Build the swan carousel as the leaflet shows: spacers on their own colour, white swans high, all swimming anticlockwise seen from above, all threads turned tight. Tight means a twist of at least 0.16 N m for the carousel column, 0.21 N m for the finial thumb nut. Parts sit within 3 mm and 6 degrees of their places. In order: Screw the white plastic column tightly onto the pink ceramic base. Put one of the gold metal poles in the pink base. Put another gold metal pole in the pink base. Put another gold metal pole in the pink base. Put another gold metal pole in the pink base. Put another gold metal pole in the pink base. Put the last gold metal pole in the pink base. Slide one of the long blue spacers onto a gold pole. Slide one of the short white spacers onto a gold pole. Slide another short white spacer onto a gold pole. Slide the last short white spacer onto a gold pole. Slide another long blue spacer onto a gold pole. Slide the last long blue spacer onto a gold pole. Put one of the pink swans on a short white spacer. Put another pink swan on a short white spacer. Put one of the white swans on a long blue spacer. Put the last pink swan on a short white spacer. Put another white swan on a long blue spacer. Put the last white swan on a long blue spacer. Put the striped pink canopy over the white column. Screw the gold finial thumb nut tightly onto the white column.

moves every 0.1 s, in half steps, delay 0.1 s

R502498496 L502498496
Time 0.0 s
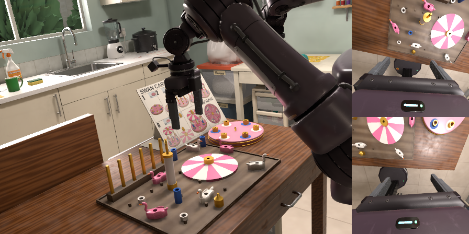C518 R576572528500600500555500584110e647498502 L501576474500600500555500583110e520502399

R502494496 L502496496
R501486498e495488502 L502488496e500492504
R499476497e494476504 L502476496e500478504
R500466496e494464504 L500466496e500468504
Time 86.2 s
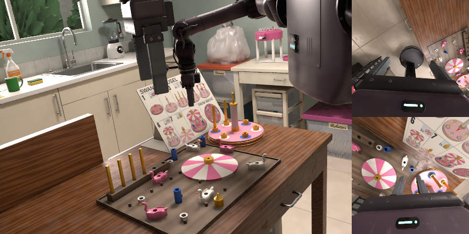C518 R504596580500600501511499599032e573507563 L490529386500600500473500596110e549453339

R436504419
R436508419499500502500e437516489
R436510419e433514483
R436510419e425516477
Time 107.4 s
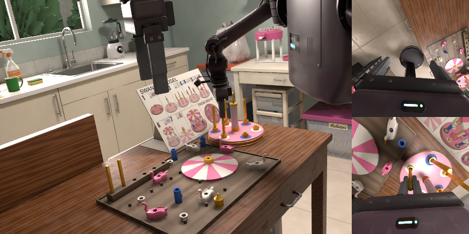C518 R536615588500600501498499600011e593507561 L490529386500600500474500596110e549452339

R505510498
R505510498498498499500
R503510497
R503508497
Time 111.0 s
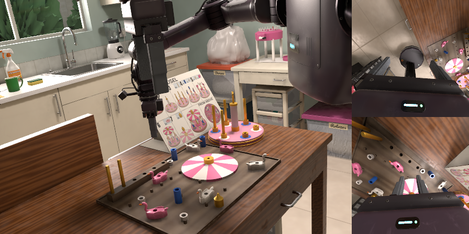C518 R468605531501600500497500600032e537511551 L490529386500600500473500596110e549452339

R426498423
R427502426
R430504429e425506410
R439504439
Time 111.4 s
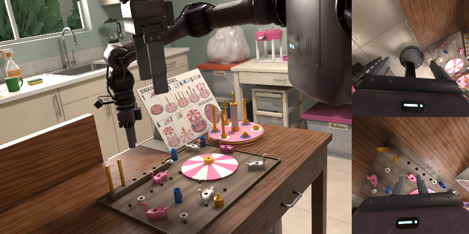C518 R451606515501600500497500600032e520513536 L490529386500600500473500596110e549452339

R450502453
R473506471
R490508487
R499510497
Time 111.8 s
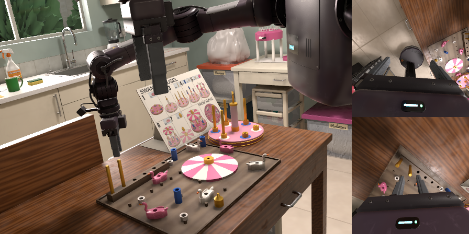C518 R441608506501600500497500600032e510515521 L489529386500600500473500596110e550453339

R503512499
R503508499
hold
hold
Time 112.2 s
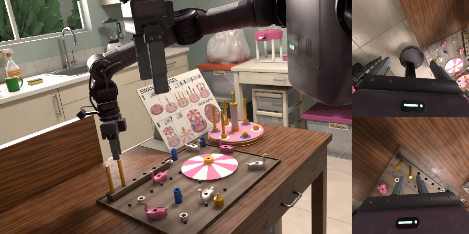C518 R440610506500600500497500600032e510516519 L490529386500600500474500596110e550453339

hold
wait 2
R504498500
R506498500
hold
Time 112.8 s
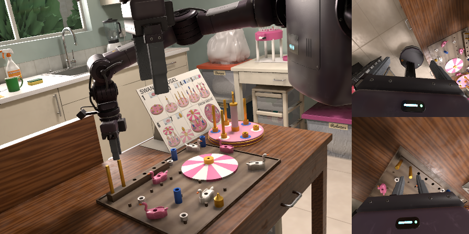C518 R441610506500600500497500600032e510516519 L490529386500600500474500596110e550453339

hold
hold
R504504500
R504514500
R504532500
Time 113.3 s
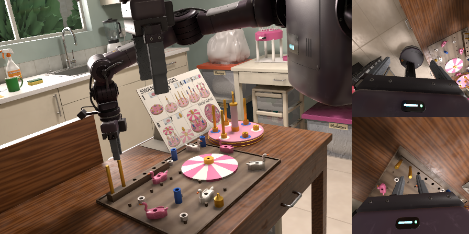C518 R441610507500600500497500600032e510516520 L490529386500600500473500596110e549453339

R503546497
R503548499
R503540499
R504526500
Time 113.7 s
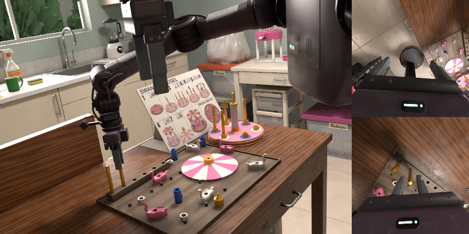C518 R441620506500600500497500600032e509522516 L490529386500600500473500596110e549453339

R505512498
hold
R504498500
hold
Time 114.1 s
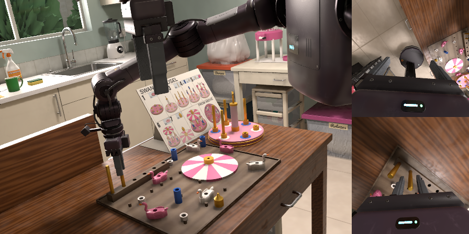C518 R441624506500600500497500600032e509524514 L490529386500600500473500596110e550453339

hold
R504498500500500500468
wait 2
R505496498
hold
